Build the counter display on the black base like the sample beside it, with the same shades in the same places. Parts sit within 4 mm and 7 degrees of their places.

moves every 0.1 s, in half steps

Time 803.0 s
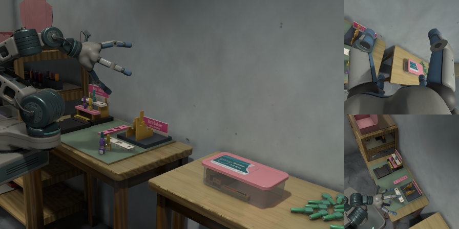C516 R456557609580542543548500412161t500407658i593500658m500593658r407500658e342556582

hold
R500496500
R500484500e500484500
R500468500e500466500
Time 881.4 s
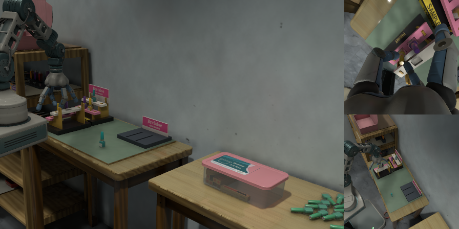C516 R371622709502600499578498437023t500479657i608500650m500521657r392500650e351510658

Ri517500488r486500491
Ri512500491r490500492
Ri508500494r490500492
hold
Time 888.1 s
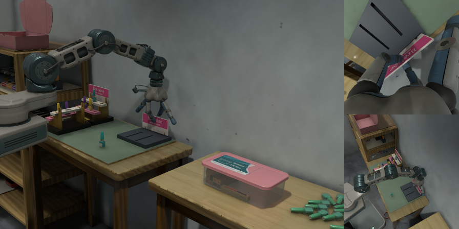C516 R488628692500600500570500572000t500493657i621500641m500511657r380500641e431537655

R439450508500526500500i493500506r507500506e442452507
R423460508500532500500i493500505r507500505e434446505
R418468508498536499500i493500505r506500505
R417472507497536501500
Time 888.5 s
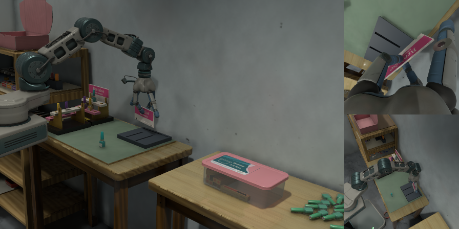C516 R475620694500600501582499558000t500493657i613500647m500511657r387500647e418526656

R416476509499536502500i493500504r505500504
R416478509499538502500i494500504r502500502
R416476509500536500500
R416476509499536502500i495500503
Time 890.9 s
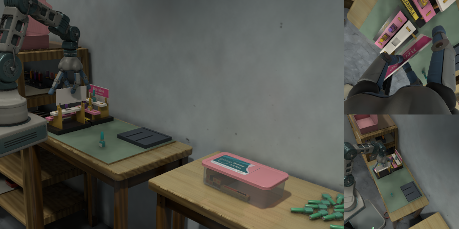C516 R389601702500600500577500436000t500493657i601500654m500511657r391500651e357503646

hold
hold
R498502499499502497500
R493504501501502494500
R492506502502500492500
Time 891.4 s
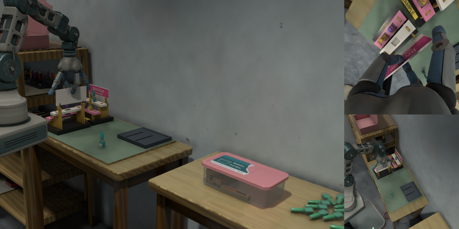C516 R388602702502600500576499435000t500493657i601500654m500511657r391500651e356503646

R496508500
R500510500
R500510500
R500510500
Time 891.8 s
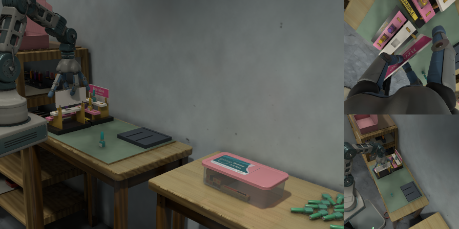C516 R388604702504600501576498435000t500493657i601500654m500511657r391500651e355503647

R500510500
R500510500
R500508500
R500508500
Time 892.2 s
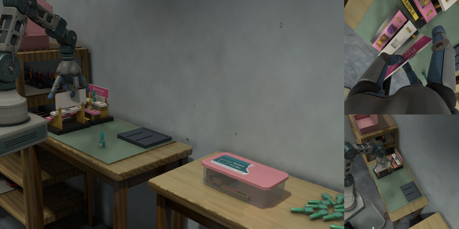C516 R388606702504600501576498435000t500493657i601500654m500511657r391500651e356503648

R500510500
R500510500
R500510500
R500508500
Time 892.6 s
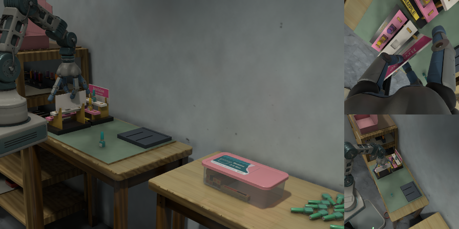C516 R388608702504600501576498435000t500493657i601500654m500511657r391500651e356504648

R500508500
R500510500
R500510500
R500508500
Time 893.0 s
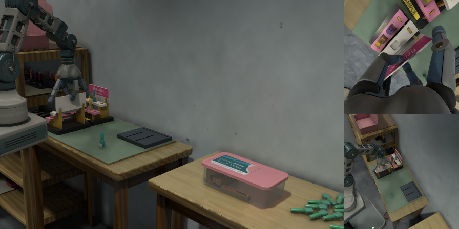C516 R388610702504600501576498435000t500493657i601500654m500511657r391500651e357504649

R501506498
R501504498e496506503
R500504500
hold
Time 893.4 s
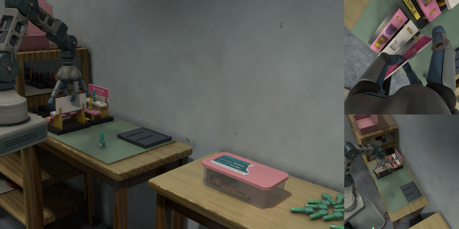C516 R388612702504600501576498435000t500493657i601500654m500511657r391500651e356505650

hold
hold
hold
Rt500505497i499500501m500491495
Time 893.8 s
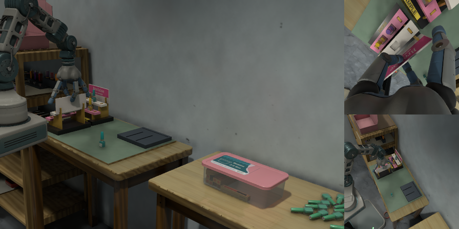C516 R388612702504600501576498435000t500493657i601500654m500511657r391500651e356505650

Rt500499500i499500500m500499500
Rt500498500i499500500m500502500
Rt500496500i499500500m500504500
Rt500488500i506500497m500511500r496500497
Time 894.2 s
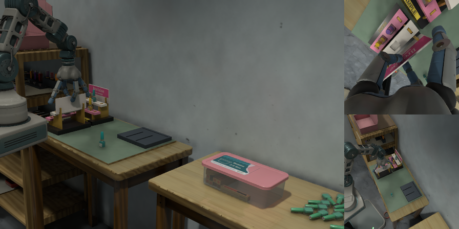C516 R388612702504600501576498435005t500489657i600500654m500514657r391500651e356505650

Rt500486500i516500490m500513500r493500495
Rt500490500i518500489m500507500
Ri514500490r494500495
Ri510500492r494500495
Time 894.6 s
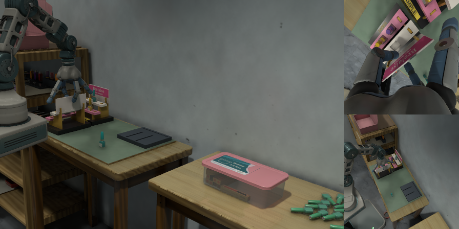C516 R388612702504600501576498435026t500477657i618500643m500523657r384500645e356505650

Ri506500495r493500494
Ri504500496r493500494
hold
Rr497500497
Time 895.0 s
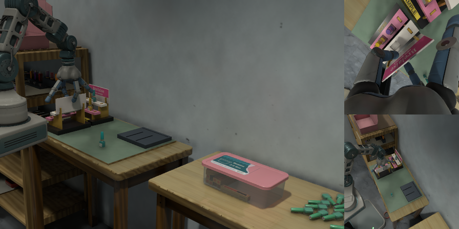C516 R388612702504600501576498435026t500477657i623500639m500522657r377500639e356505650

Ri501500499
hold
R500498500
R501484498t500503499i499500501m500495498r502500502
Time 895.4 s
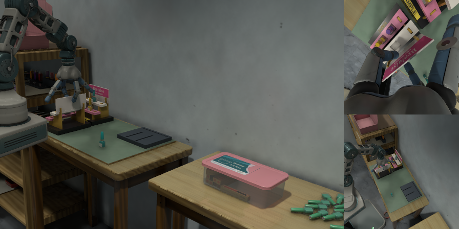C516 R388612702504600501576498435026t500477657i624500639m500522657r376500638e356505650

R501468498t500501500i500500499m500500501r499500500
R506448494500490500500t500504499i499500501m500495498r502500502
R510438485500476500500t500499501i501500499m500502501r499500499
R522444473499458497500
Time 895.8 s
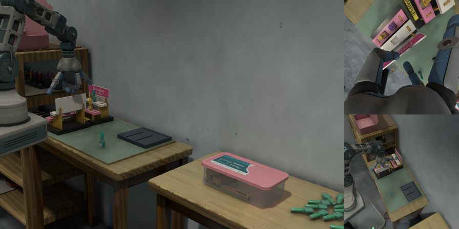C516 R389602700504600501581498442020t500480657i623500639m500519656r377500639e354502645

R527462463499444497500
R532484458499434497500
R534496459497432496500
R535506457497432496500
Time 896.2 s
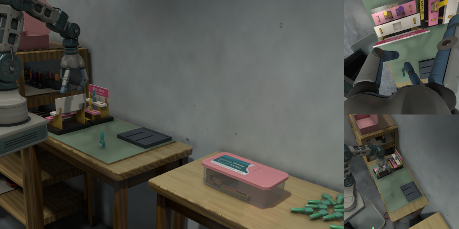C516 R396597691506600503599495489025t500478658i624500638m500522657r376500638e354499638

R535512457497432496500
R535518457498430495500
R536520458498430495500
R535520457497432494500
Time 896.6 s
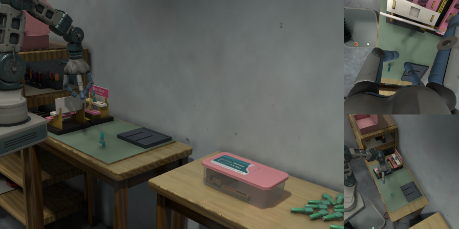C516 R404601682507600506592491538025t500478658i624500638m500522657r376500638e357498635

R535520457497432494500
R535520457497432494500
R535520457497432494500
R535520457497432494500
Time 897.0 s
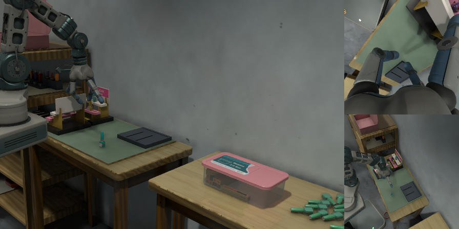C516 R410605675508599507567489574025t500478658i624500638m500522657r376500638e360497633

R535520457497430494500e514502499
R535520457496430491500e516502500
R535520457496432491500
R536520458496432491500
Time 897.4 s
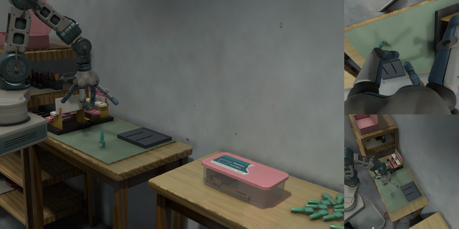C516 R419609665510599510516489598025t500478658i624500638m500522657r376500638e364497632

R536520458495432493500
R533522456494432490500
R533524456494432490500e529506497
R535526457496432491500e530512498
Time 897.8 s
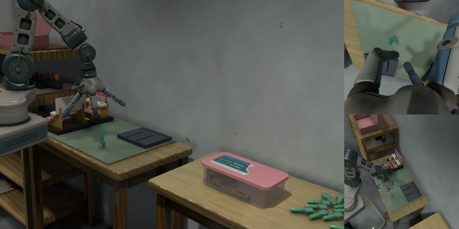C516 R426614656511599511466493594025t500478658i624500638m500522657r376500638e371498631

R533528461496434491500
R532530463494440490500
R528530470496450491500
R518528480497468494500
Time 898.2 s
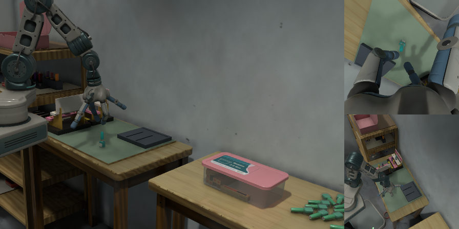C516 R432621649512598513432498573025t500478658i624500638m500522657r376500638e380500630

R508522490497482496500
R504514497498492499500
R503506499
R501502498
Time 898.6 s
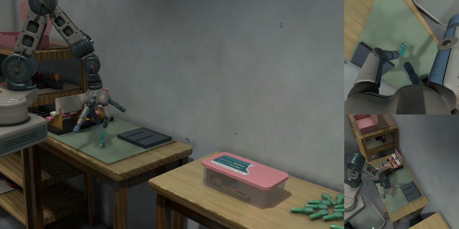C516 R433623648512598513428499569025t500478658i624500638m500522657r376500638e384501631

hold
hold
hold
R499514502500498500500
R501530503498498499500
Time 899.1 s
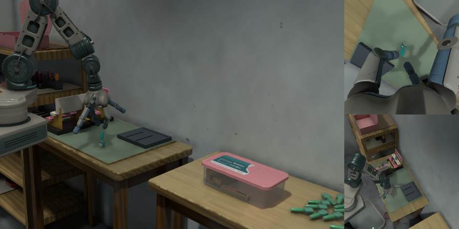C516 R433625648512598513427500569025t500478658i624500638m500522657r376500638e385501631

R503542504
R503546504
R502538501
R502524501
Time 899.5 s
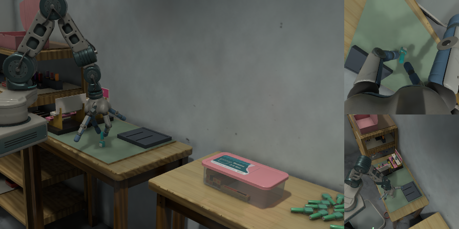C516 R434634649512599512427500569025t500478658i624500638m500522657r376500638e393505633

R502510501
R500504500
hold
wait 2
Rt500505500m500496500
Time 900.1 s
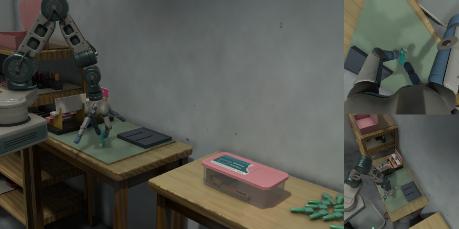C516 R434635649512598512427500569025t500478658i624500638m500522657r376500638e394506633

hold
Rt500506500m500496500
Rt500506500m500495500
Rt500506500
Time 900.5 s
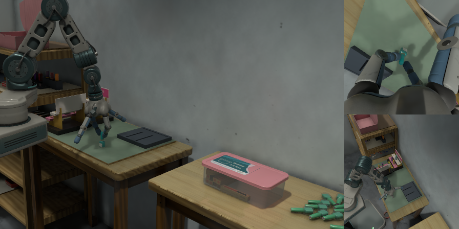C516 R434635649512598512427500569014t500485658i624500638m500517657r376500638e394506633

Rt500506499m500495500
Rt500502499m500499499
Rt500505497i499500501m500492496r502500502
Rt500508495i495500504m500486492r507500506
